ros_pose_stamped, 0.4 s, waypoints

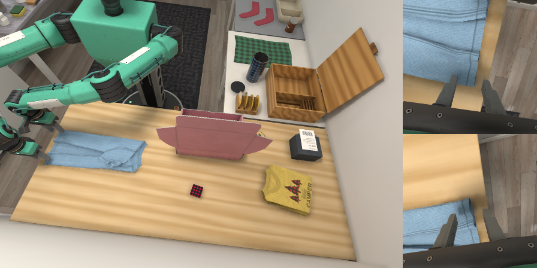R 660 -244 44, 0 9 -100, 0 -100 -9, 45. L 520 -242 44, 5 8 -100, -1 -100 -8, 43. Base. Camera 876 444 888, -46 1 -89, -11 99 7
right_pose: {position: {x: 0.6598, y: -0.2440, z: 0.0437}, orientation: {x: -0.999, y: 0.000, z: -0.001, w: 0.045}}
right_gripper: {position: 0.0447}
left_pose: {position: {x: 0.5199, y: -0.2417, z: 0.0438}, orientation: {x: -0.999, y: 0.005, z: -0.024, w: 0.042}}
left_gripper: {position: 0.0428}
base: {forward: 0.0000, left: 0.0000, turn_left: 0.000}

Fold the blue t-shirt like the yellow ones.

right_pose: {position: {x: 0.6618, y: -0.2427, z: 0.0161}, orientation: {x: -0.999, y: -0.005, z: -0.001, w: 0.045}}
left_pose: {position: {x: 0.5206, y: -0.2422, z: 0.0169}, orientation: {x: -0.999, y: 0.001, z: -0.023, w: 0.043}}
